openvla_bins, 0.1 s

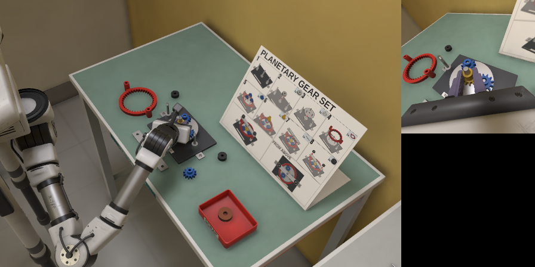R -65 -33 1360, 23 -26 94, 96 21 -17, 21. Base. Camera 1932, 0 -65 -76

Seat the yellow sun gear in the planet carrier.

128 128 128 128 128 128 83 128 128 128
